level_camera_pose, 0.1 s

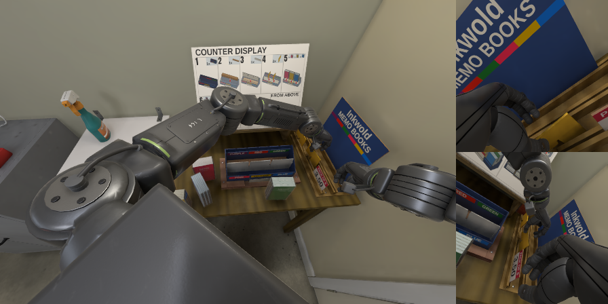R 319 419 198, 0 100 0, 27 0 96, 13, tips 12 27 104, 20 51 105, 5 52 105, -8 33 55, -18 33 50. L 371 525 412, 8 100 2, -97 9 -22, 29, tips 13 -18 105, 20 -60 105, 5 -60 105, -9 -34 55, -18 -32 50. Base. Head 36 53. Camera 597, 0 80 60, 100 0 0
R580605300500600500527500596013t500500500i500500500m500500500r500500500l500500500 L593631353508600502403509478029t500500500i500500500m500500500r500500500l500500500 B500500500 E500500

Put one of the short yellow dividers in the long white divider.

R580605300500600499527500596013i501500500m500501501r500500499 L593637353508600502403509477020t500495500i500505500m500505500r500501499
